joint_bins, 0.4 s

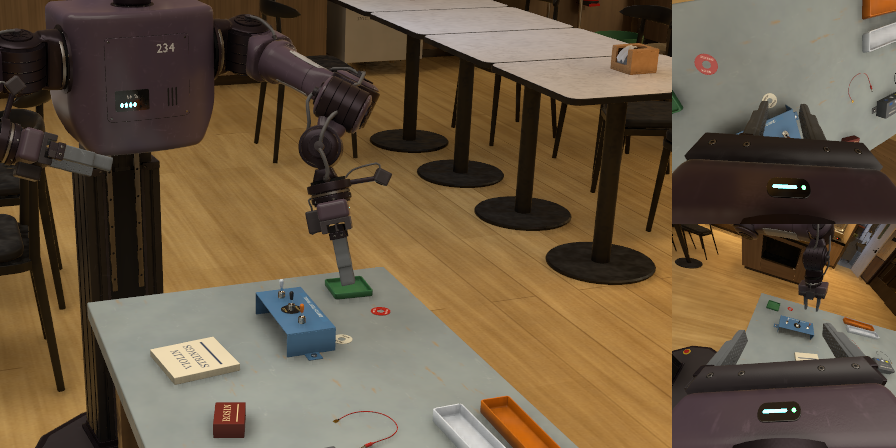R joints 79 81 -71 105 -43 54 -140, 489 -209 1096, 13 93 -34, 94 -1 34, 110. L joints 77 19 -61 59 -84 -38 2, 685 134 927, 40 4 -92, 82 -47 33, 44. Torso joints 679. Camera 2121 -649 1606, -83 44 -34, 46 89 2

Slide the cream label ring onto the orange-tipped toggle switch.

128 128 128 128 128 128 128 255 147 90 107 41 129 158 136 102 128
